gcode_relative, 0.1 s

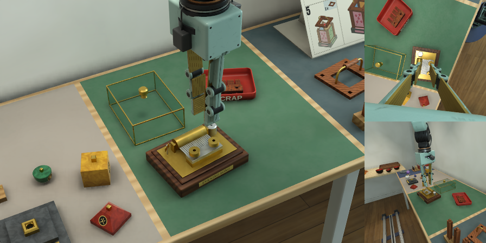R 558 -450 144, 0 -1 -100, -17 98 -1, 33. Camera 942 328 862, -30 -69 -66, -91 42 -4

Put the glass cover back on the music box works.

G91 G1 X7.4 Y-21.3 Z1.2 A0.0 B0.0 C0.0 S39.8
